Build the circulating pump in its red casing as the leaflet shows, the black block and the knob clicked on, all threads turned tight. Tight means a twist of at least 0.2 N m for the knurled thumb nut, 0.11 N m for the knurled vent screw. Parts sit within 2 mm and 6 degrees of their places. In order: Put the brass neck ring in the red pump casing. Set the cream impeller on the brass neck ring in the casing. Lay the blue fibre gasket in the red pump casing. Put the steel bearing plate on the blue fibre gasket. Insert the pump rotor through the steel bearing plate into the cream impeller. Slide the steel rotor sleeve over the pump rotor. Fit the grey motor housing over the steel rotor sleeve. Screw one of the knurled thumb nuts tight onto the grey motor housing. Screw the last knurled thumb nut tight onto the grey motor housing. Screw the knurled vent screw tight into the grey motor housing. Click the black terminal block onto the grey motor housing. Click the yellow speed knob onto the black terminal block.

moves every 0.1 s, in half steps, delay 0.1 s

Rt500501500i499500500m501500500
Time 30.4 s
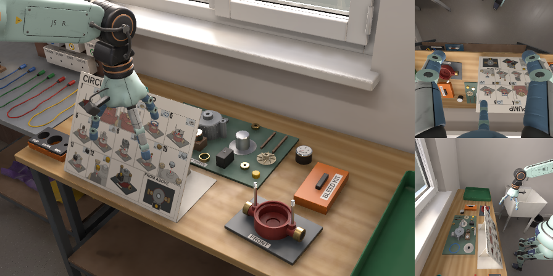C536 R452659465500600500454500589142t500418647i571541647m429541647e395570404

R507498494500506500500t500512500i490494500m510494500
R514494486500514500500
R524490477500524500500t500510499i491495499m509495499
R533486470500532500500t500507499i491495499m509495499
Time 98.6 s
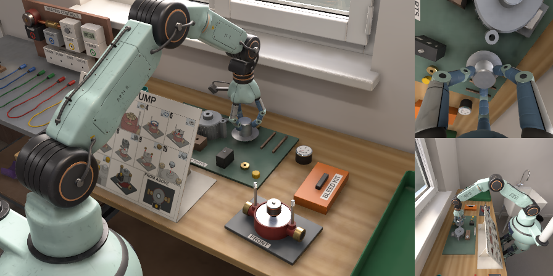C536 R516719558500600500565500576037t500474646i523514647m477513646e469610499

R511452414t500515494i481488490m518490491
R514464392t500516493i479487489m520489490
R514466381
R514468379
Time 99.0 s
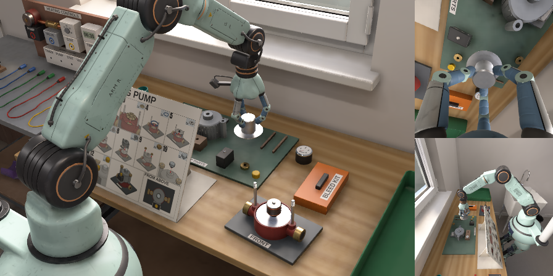C536 R518707541500600500565499576037t500474646i523513646m477513646e467596488

R516468380
R516468380
R516468380
R516468380
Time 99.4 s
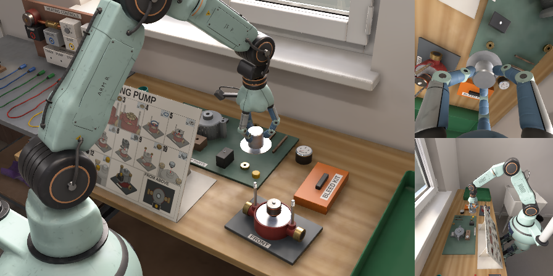C536 R522700514500600501565499576037t500474646i523513646m477513646e464584473

R516468380
R517468378
R517470382
R516476392
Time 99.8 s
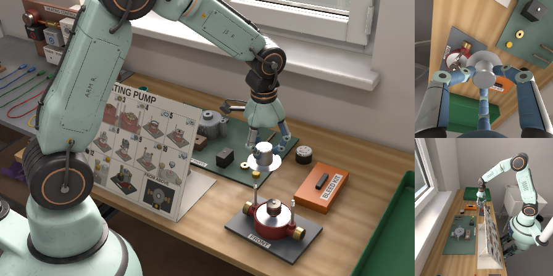C536 R526693488500600501565499576037t500474646i523513646m477513646e461577461

R513490411
R508516439
R506546468
R504560489
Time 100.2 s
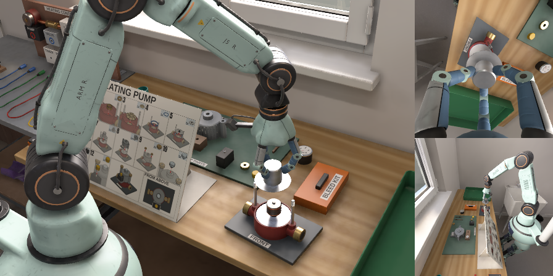C536 R528692468500600501565500576037t500474646i523513646m477513646e460575454

R501554496
R500534500
hold
R500502500
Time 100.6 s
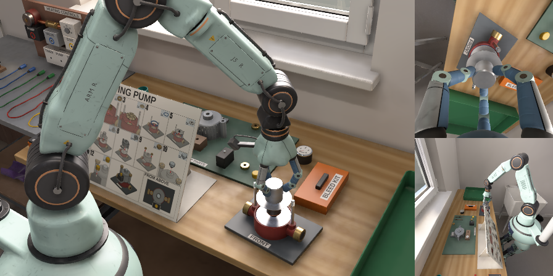C536 R529703466500600500565500576037t500474646i523513646m477513646e467579455

hold
hold
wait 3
R500510500
R500524500
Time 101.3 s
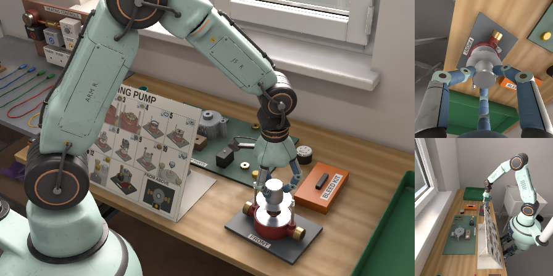C536 R529703466500600500565500576037t500474646i523513646m477513646e467579455

R500530500
R500530500
R500530500
R500530500
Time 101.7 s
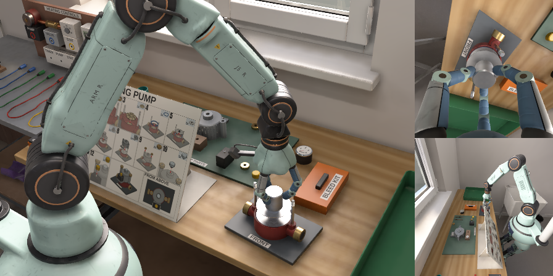C536 R529709466500600500565500576037t500474646i523513646m477513646e470581456

R499528502
R499524502
R498516499
hold
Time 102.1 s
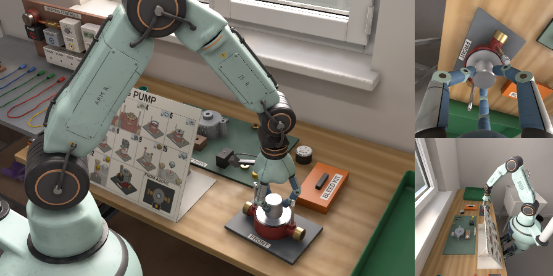C536 R529716466500600500565500576037t500474646i523513646m477513646e474584457

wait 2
R500500500t500508497i489493495m510494496
Rt500499500i499500500m501500500
R500496500t500498500i502501500m498501500
R500490500t500496500i503502500m497502500
R501464503t500490500i509505500m491505500
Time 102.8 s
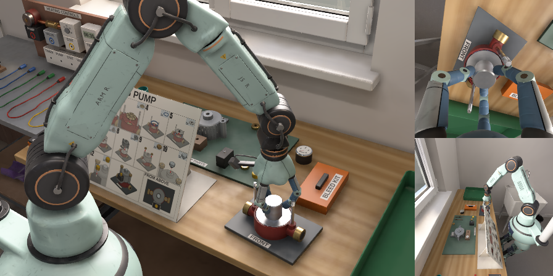C536 R528716466500600500565500576040t500473646i525515647m476514646e474584457

R502436507500498500500t500477500i519511500m480511500
R501424526500492500500t500470500i526515500m474515500
R501426552500486500500t500477500
R504452583500478500500
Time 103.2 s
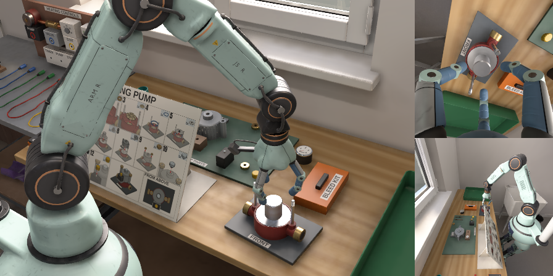C536 R529704469500600500563500578080t500451647i541524647m459524647e467579456

R507482605500470500500
R508504619499466502500
R505514626502464501500
R501518627502464501500
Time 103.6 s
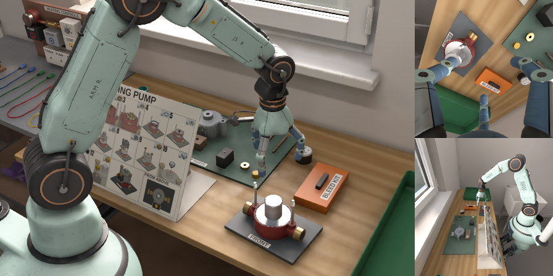C536 R530698491500600499545501589106t500439646i553531647m447530646e466581464

R492518626502462501500
R480520625503462499500
R469518621503462499500
R455518618502462501500
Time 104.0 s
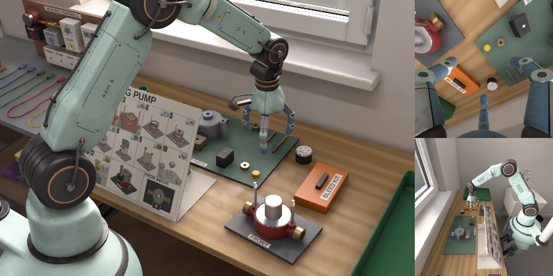C536 R528702519500600500519500598106t500439646i553531647m447530646e469589477

R442520613500462500500
R430518604501462498500
R421516600502462501500
R417518593502464501500
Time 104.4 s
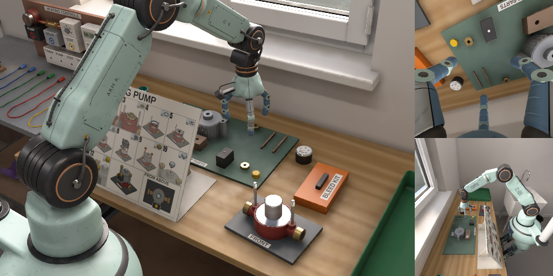C536 R515706543500600499489501599106t500439646i553531647m447530646e465595489

R415518587502466501500
R419516582502468501500
R426516576502470501500
R447522555502478501500
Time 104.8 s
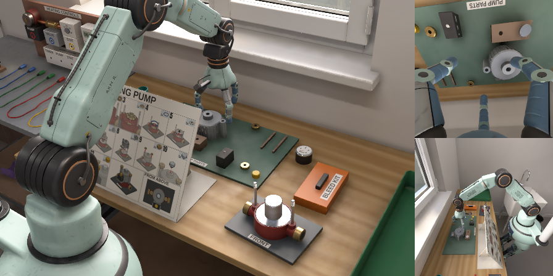C536 R497710563500600499463501593106t500439646i553531647m447530646e458601499

R466526534502486501500
R485516516
R497506503
hold
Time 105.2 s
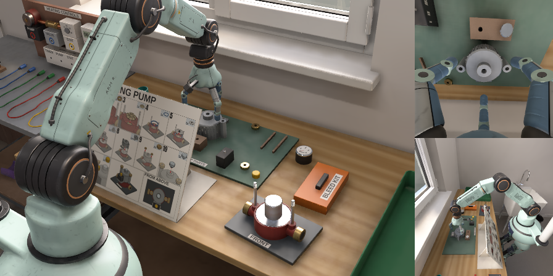C536 R488714572500600500453500588106t500439646i553531647m447530646e455605505

hold
hold
hold
hold
R500514500
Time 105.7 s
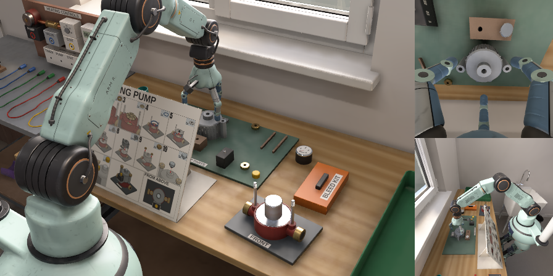C536 R488714572500600500453500588106t500439646i553531647m447530646e455605504

R499530497
R501538498
R500538500500502500500
R500534500
